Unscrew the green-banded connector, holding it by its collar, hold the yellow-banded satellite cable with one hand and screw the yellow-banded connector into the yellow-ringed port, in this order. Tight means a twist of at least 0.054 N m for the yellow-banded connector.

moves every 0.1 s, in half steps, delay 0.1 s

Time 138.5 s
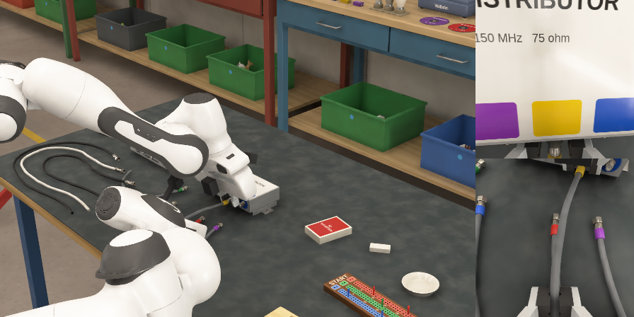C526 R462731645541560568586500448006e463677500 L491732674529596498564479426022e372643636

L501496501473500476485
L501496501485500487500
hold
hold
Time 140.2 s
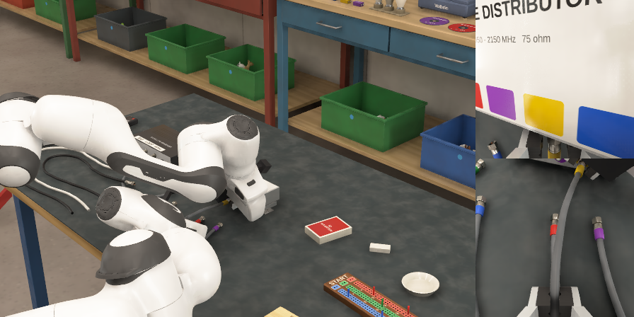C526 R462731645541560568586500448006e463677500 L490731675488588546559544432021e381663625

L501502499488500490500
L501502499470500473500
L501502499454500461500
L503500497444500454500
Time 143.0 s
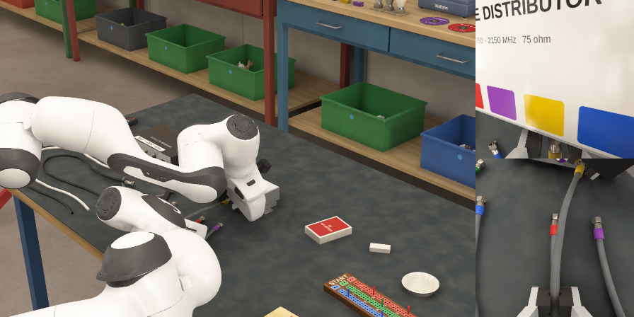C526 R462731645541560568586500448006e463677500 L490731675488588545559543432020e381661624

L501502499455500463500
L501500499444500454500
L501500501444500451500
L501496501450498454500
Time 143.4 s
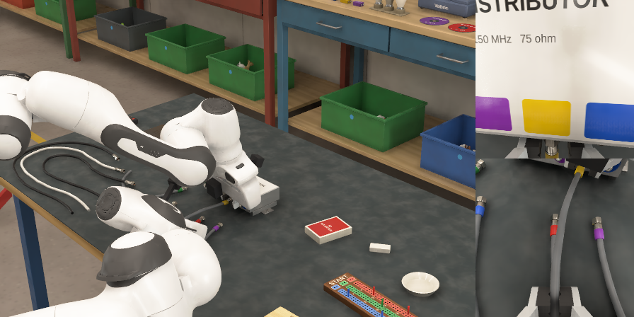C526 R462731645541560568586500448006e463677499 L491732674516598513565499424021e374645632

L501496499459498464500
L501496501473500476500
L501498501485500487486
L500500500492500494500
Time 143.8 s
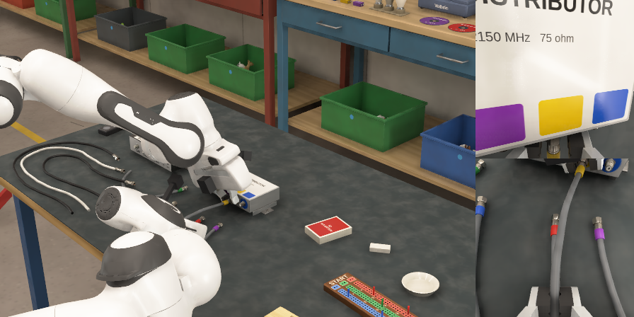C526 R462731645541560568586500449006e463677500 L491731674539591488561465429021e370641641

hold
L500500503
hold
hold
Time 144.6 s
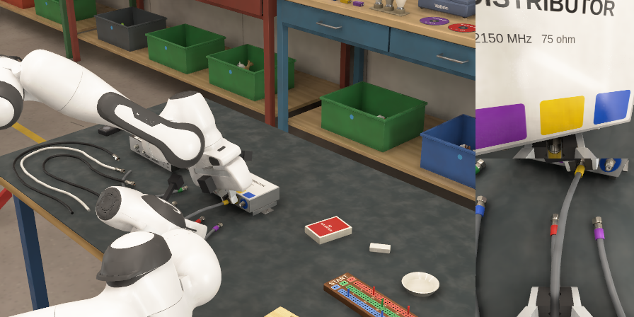C526 R462731645541560568586500448006e463677500 L491731674526597501565484426011e374645633

L500504503561502552500
L498504504553502546500
L498504504537502531510
L500504503518500514500
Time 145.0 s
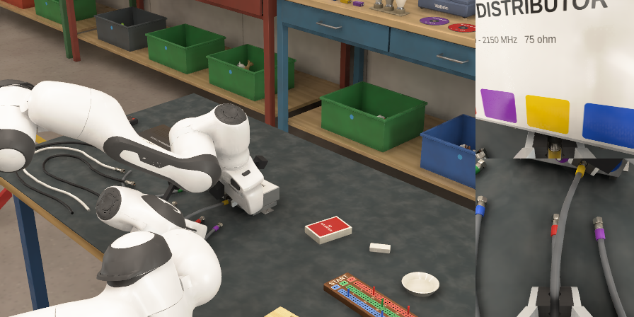C526 R462731645541560568586500449006e463677500 L490731675490590543560539430011e381662625

hold
hold
L500504503499502499500
hold
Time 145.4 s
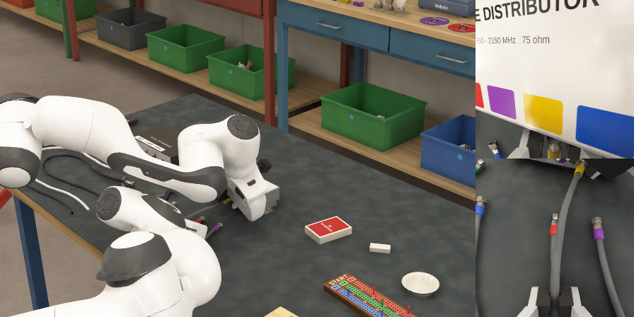C526 R462731645541560568586500448006e463677499 L490731675488588546559544432021e381663625

L500502500489500491500
L501502499473500476500
L501502499455500463500e472422517
L501500499444500454500
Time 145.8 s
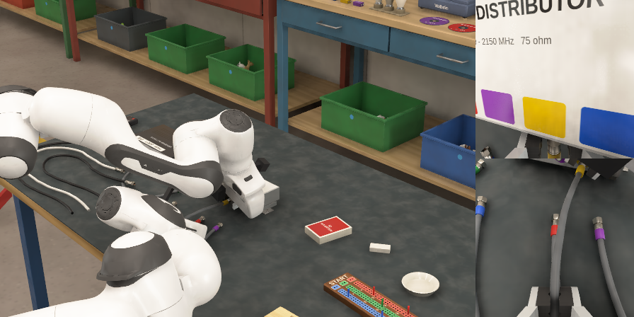C526 R462731645541560568586500449006e463677500 L490732675499594533563526427021e378653627

L501498499444500451500
L500496500450500454500
L503496497459500464500
L501496501473498476500
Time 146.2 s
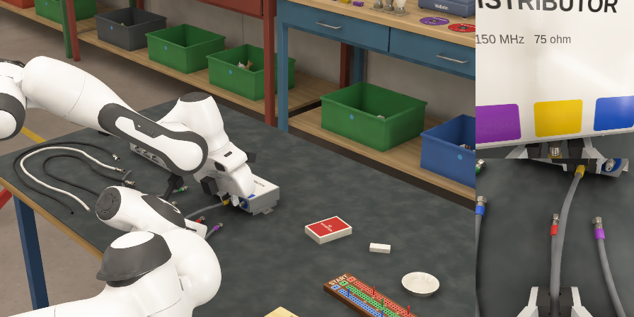C526 R462731645541560568586500448006e463677499 L491731674535594493562471427021e371642638

L500498500485500487486
L500500500493500495500
hold
hold
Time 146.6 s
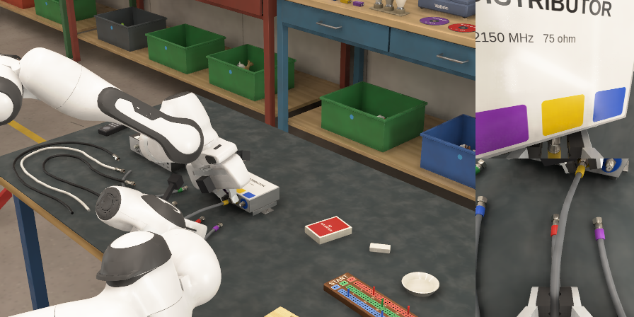C526 R462731645541560568586500449006e463677500 L491731674540591486561463430012e370641641

hold
hold
L500502500511500509500
L500504500530500527500
L500504500549502545500
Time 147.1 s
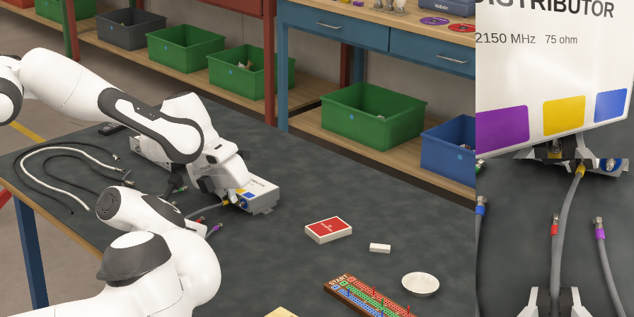C526 R462731645541560568586500448006e463677499 L491731674531595496564477427011e372642636

L499504501561502552500
L500502503563502551500
L498504504555502545500
L498504504537502531500
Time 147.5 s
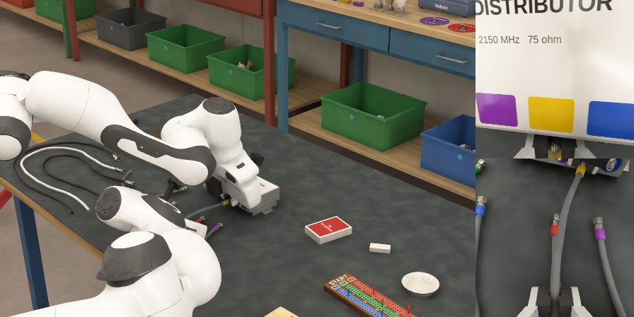C526 R462731645541560568586500449006e463677500 L490731675493592540562535429011e380658625

R501500501 L500504503516500515500
hold
L499504501
hold
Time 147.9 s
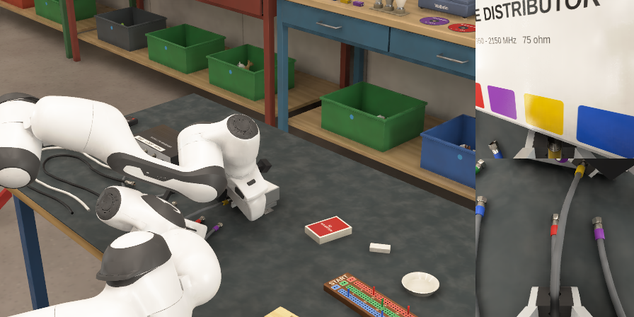C526 R462731645541560568586500448006e463677500 L490731675488588546559544432011e381663625

hold
R501500501 L500504500500500500511
hold
hold
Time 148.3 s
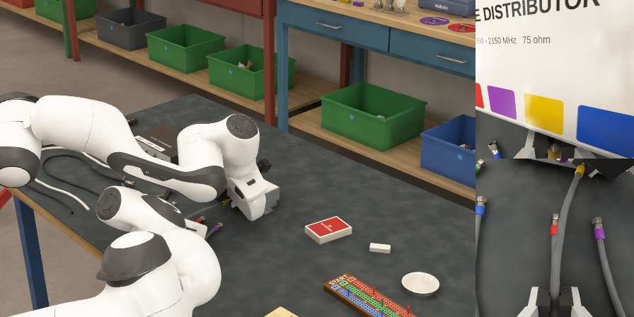C526 R462731645541560568586500449006e463677500 L490731675488588546559544432011e381663624

hold
hold
hold
L501504501490500492500
L501504501473500476500
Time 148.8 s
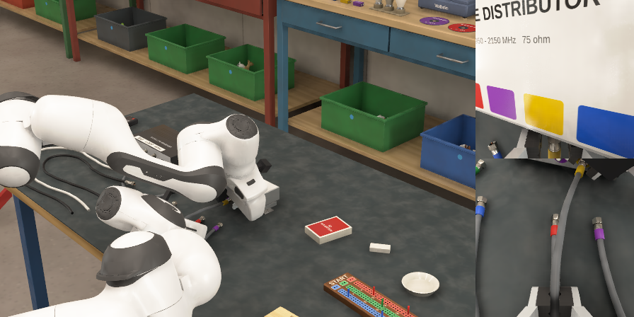C526 R462731645541560568586500449006e463677500 L490731675489589545559542432021e381661625

L500504500455500463500
L500500497444500454500
L503498497444500451500
L501496499450500454500
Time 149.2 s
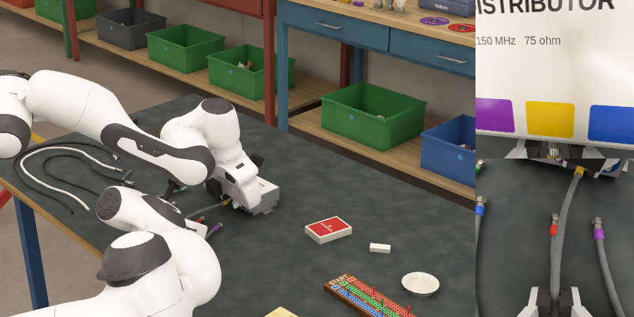C526 R462731645541560568586500448006e463677499 L491732675516598513566499424022e374645633

L500496497459500464500
L500496500471500475500
L501498499484500485485e494494517
hold
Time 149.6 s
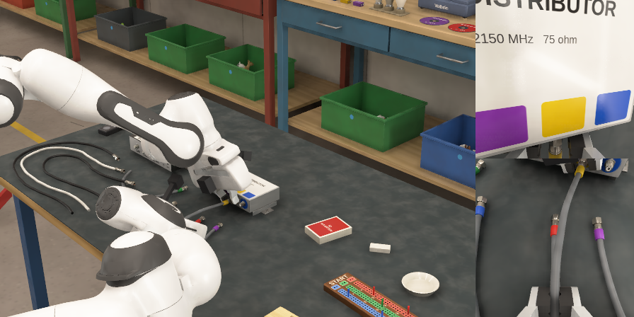C526 R462731645541560568586500448006e463677499 L491731674539591488561464429022e370641641

hold
hold
hold
L500500500
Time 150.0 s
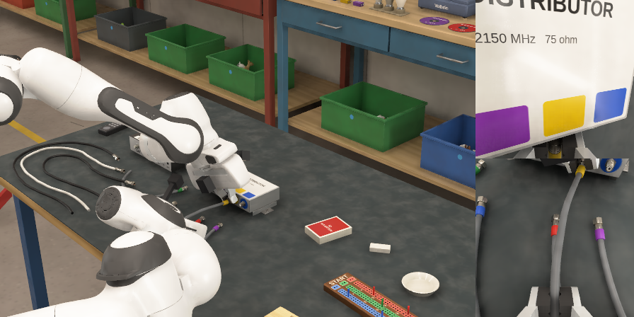C526 R462731645541560568586500449006e463677500 L491731674540591487561463430010e370641641

L500502500509500510500
L500502500530500527500
L500504500550502543500
L499504501561502552500
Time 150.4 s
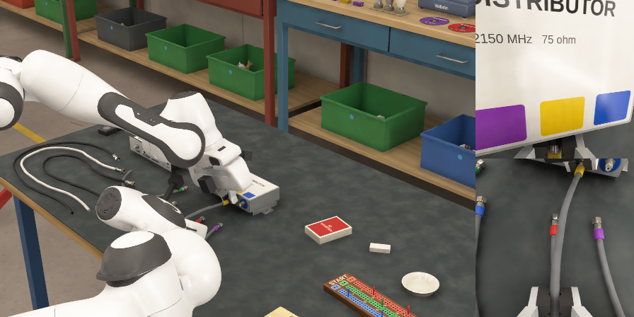C526 R462731645541560568586500448006e463677500 L491731674526596502565483426011e374645632

L500502503561502552500
L500502503553502546500
L500500503537502531510
R501500501 L500500503516502512500
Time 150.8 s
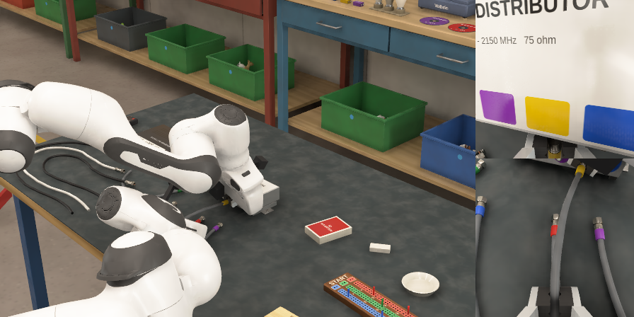C526 R462731645541560568586500449006e463677500 L490731675490590543560539431011e381662625

L499502501504500502500
L499502501500500500500
L501502499
hold
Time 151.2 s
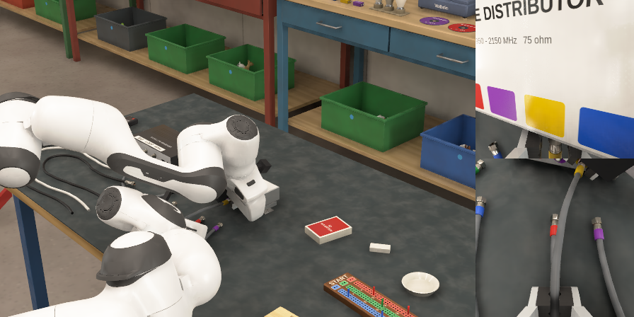C526 R462731645541560568586500448006e463677500 L490731675488588546559544432021e381663624

L501502499489500491500
L501502499471500475500
L501502499455500463500
L501500499444502454500
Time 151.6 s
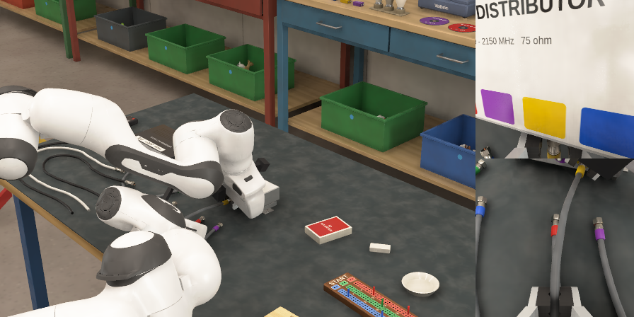C526 R462731645541560568586500449006e463677500 L490732675499594533563526427021e378653627

L501498499444500451500
L501496499450500454500
L503496497459500464500
R501502501 L501498501473498476500
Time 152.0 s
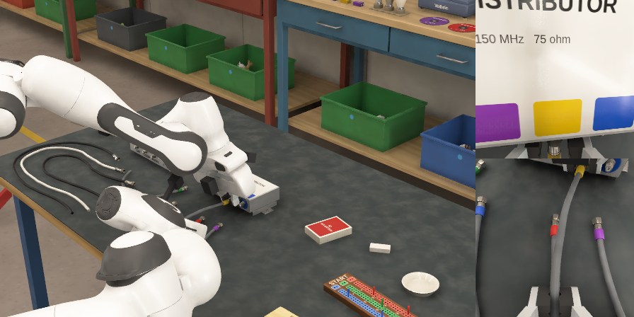C526 R462731645541560568586500448006e463677500 L491732674532595496563475426021e371642639

L500498500485500487486
L501498499493500495500
hold
L500500500
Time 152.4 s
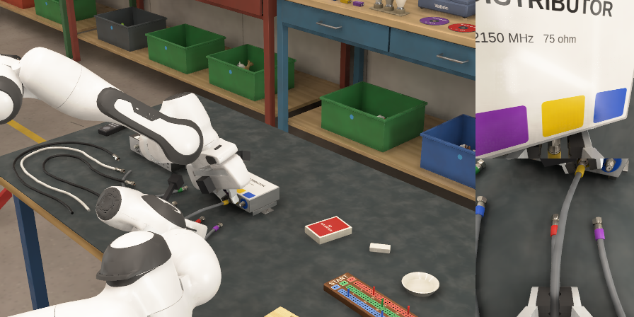C526 R462731645541560568586500449006e463677500 L491731674540591487561463430021e370641642

hold
L500500500
hold
hold
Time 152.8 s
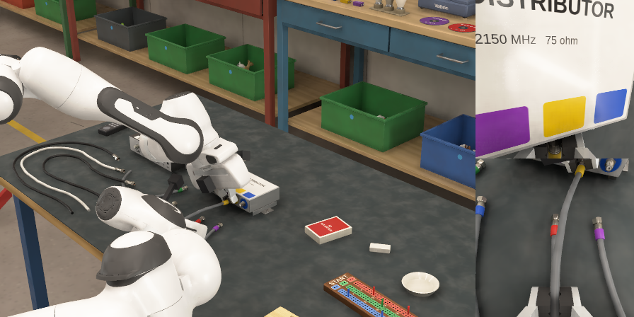C526 R462731645541560568586500449006e463677500 L491731674540591487561463430011e370641642

L500502500511500509500
L500502500530502527500
L500504500548502543500
L499504501561502552500
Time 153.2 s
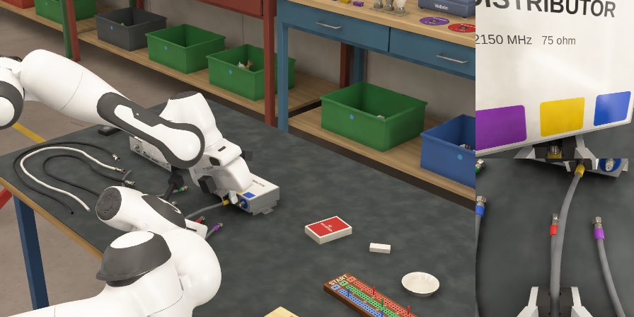C526 R462731645541560568586500448006e463677500 L491731674526597501565484426011e374645634

L499502501563502551500
L500500503555502545500
L500500503537502531510
R501500501 L499500501516500515500
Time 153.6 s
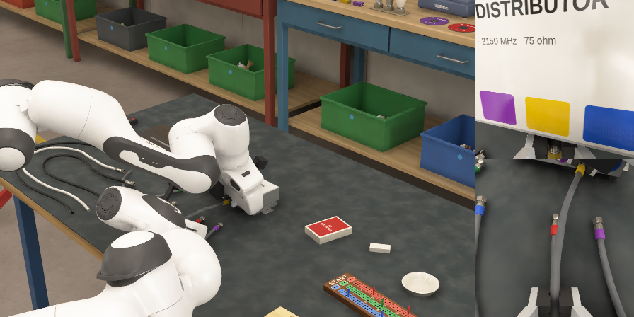C526 R462731645541560568586500449006e463677500 L490731675490590543560540431011e381662625

hold
hold
L500502500499502499500
hold
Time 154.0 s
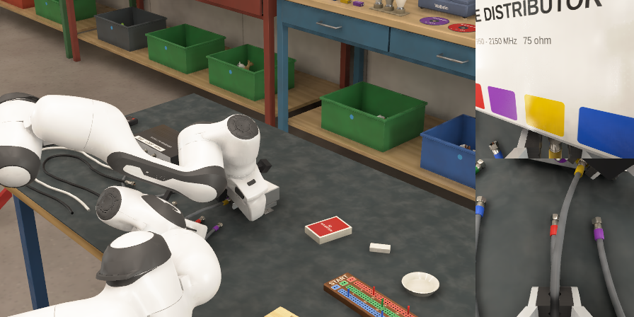C526 R462731645541560568586500448006e463677500 L490731675488588546559544432020e381663625

L501502501489500491500
L501502499471500475500
R501500501 L501502499456500461500e472420517
L503500497444500454500
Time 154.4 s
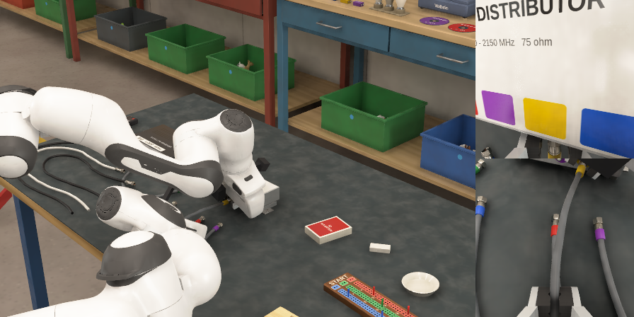C526 R462731646541560568586500449006e463677500 L490732675499594533563526427021e378652627

L501500499443500452500
L500496503448498455500
L502496496459500464500
L503496500473500476500
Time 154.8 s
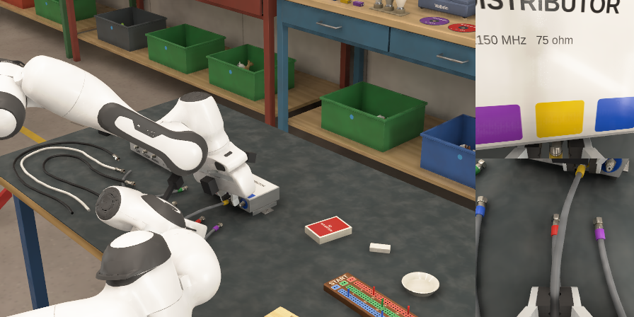C526 R462731645541560568586500448006e463677500 L491731674532595495563475427021e371642639

R501500501 L501498501485500487486
hold
hold
L500500500
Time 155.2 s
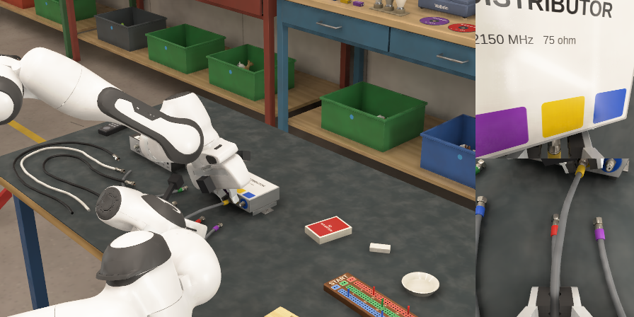C526 R462731646541560568586500449006e463677500 L491731674540591487561463430019e370641642

L500500500499500499500
hold
L500502500511500509500
L500502500531500528500
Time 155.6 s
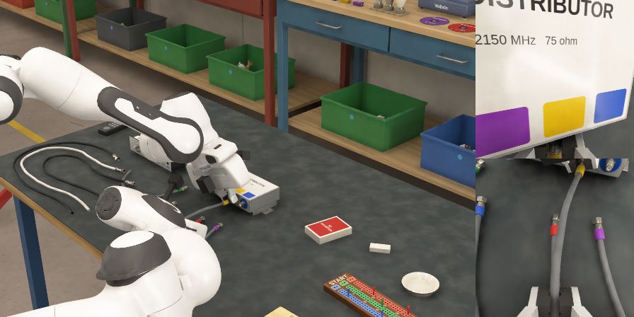C526 R462731645541560568586500448006e463677499 L491731674539591487561463430011e371641640

L500504500549502545500
L499504501561502552500
L499502501561502552500
L500500503555502545500
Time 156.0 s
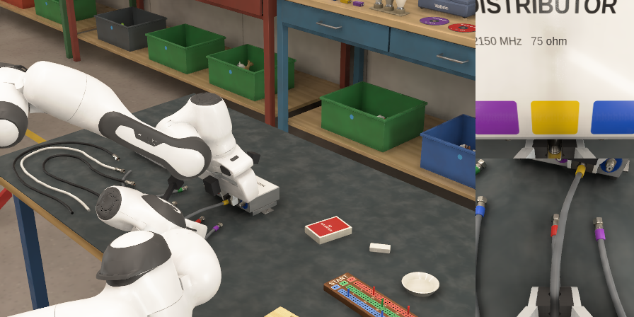C526 R462731646541560568586500449006e463677500 L491731675505597525565516426011e378653627

L500500503537500531500
R501500501 L499500501516500512500
hold
L499502501500500500500
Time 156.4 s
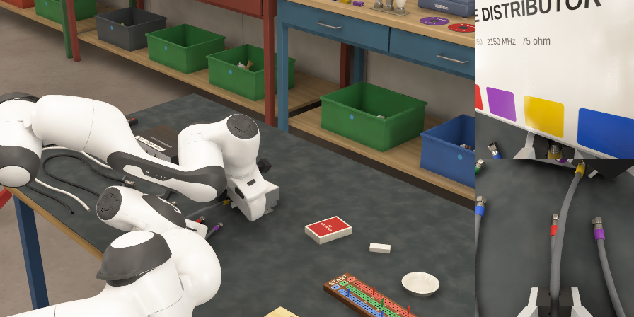C526 R462731645541560568586500449006e463677500 L490731675488588546559543432011e381663625

hold
R501500501 L500500500
hold
L500500500500500500510
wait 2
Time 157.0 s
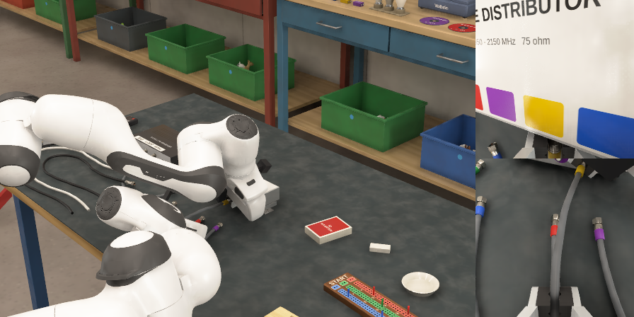C526 R462731645541560568586500449006e463677500 L490731675488588546559543432011e381663625

hold
hold
hold
L500502500490500492500
L501502499473500476500
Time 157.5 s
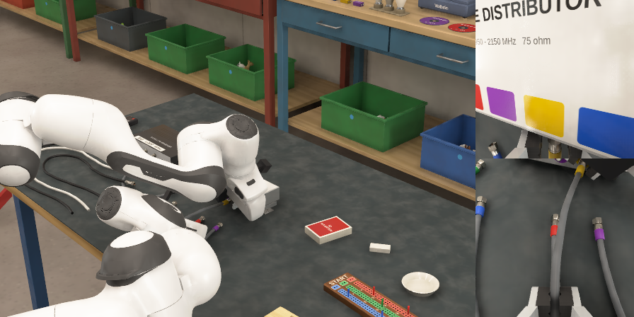C526 R462731645541560568586500449006e463677500 L490731675489588545559543432020e381661625

L501502499455500463500
R501500501 L501500499444500454500
L501500499444500451500
L501498499450500454500e468454554
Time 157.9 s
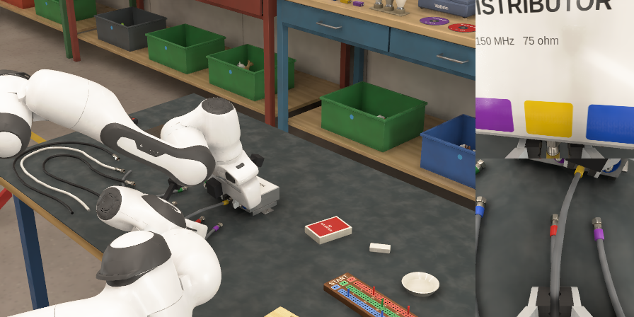C526 R462731645541560568586500448006e463677500 L491732675516598513565499424021e374645633

L501496499459500464500e477472546
R501502501 L501496501471500475500
L501498501484500485486
hold
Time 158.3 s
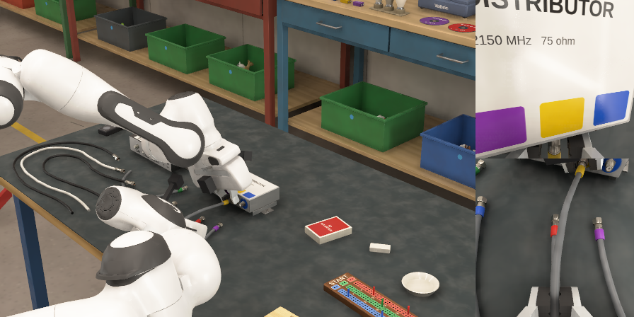C526 R462731645541560568586500449006e463677500 L491731674539591488561464429021e370641641

L500498500
hold
hold
hold
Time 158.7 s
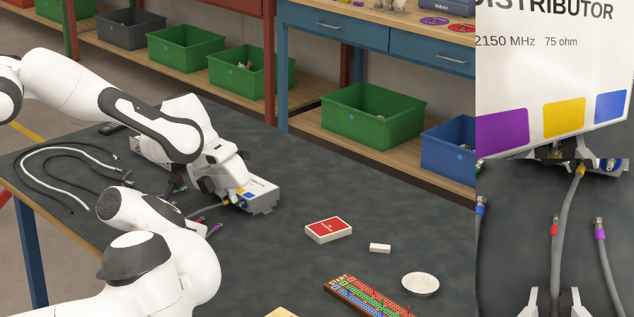C526 R462731645541560568586500449006e463677500 L491731674540591487560463430011e370641642

R501500501 L500500500505500506500
L500500500518500516500
L500500500520500516500
hold
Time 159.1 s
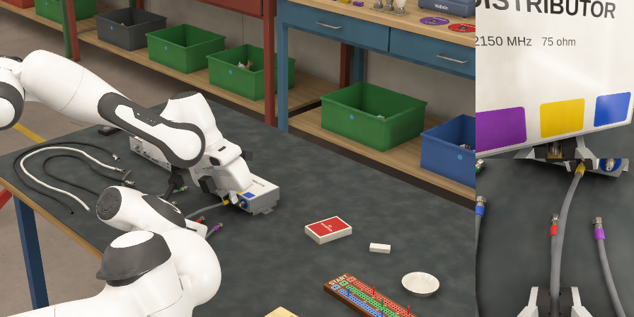C526 R462731645541560568586500449006e463677500 L491731675532595496564476427011e372642637

R501500501 L500500500
L500500500500500500500
hold
hold
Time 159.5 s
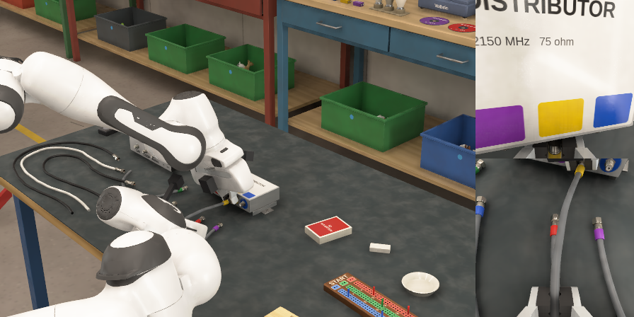C526 R462731645541560568586500448006e463677500 L491731675531595496564476427011e372643637

L500502500529500525500
L499502501553500546500
L501500499538502533500
R500500503 L500500500511502509500
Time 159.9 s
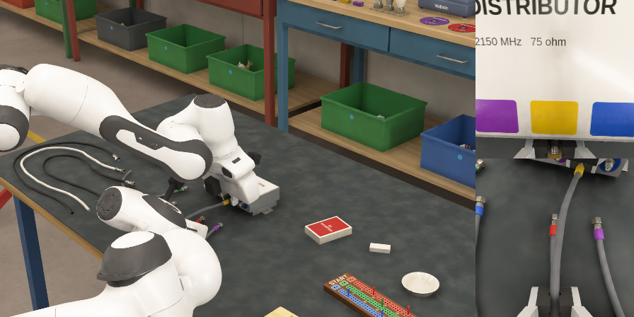C526 R462731646541560568586500449006e463677500 L491731675510597521565510425011e376649629

hold
R504500499 L500500500
hold
R501500501
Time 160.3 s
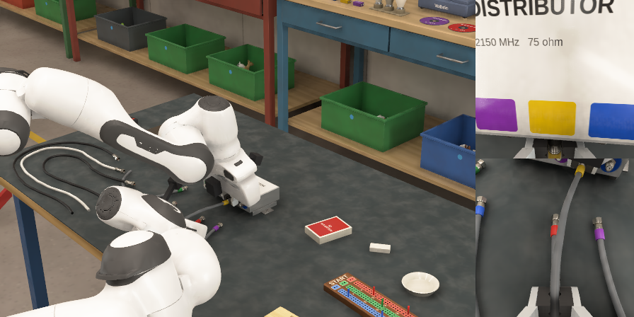C526 R462731645541560568586500448006e463677500 L491731675510597521565510425011e376649629

L500502500518500516500
L499502501542500537500
L500500500546502539500
R501500501 L500500500526502520500
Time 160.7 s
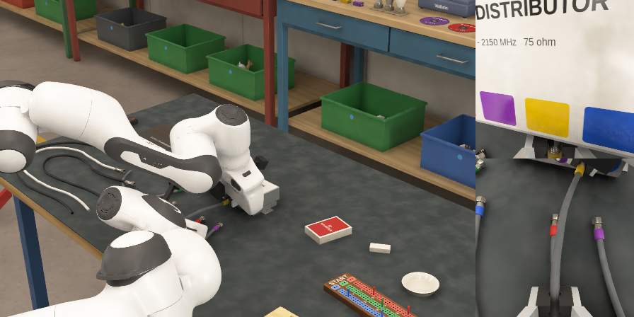C526 R462731646541560568586500449006e463677500 L490731675490590543560540431012e381661625

L499500501508500506500
R503500500
hold
L500500500
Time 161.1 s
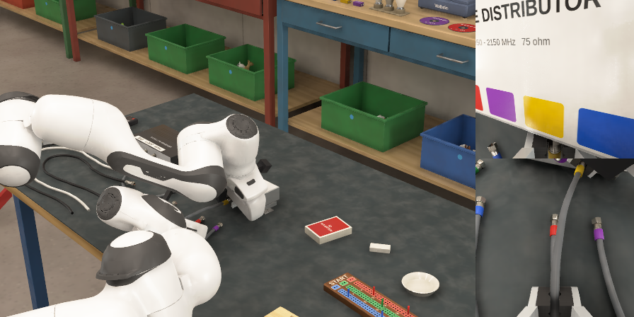C526 R462731645541560568586500448006e463677500 L490731675488588546559543432011e381663625

R501502501500500500528 L500500500501500501510
hold
hold
hold
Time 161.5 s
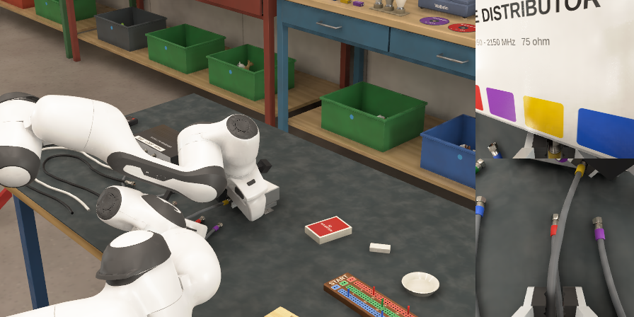C526 R462731646541561568586500448034e463677500 L490731675488588546559544432021e381663625

L500502500
hold
L500500500499500499500
L502486493493500493500
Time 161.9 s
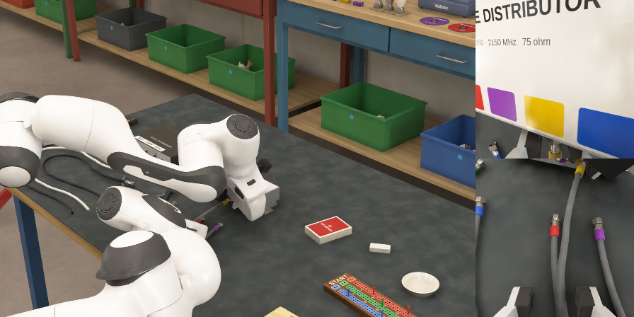C526 R462731646541560568586500448034e463677500 L490731675488588546559543432021e381663625

L502464487488500487500
L496442496485502478500
L487434512489504470500
L477428532493504463500
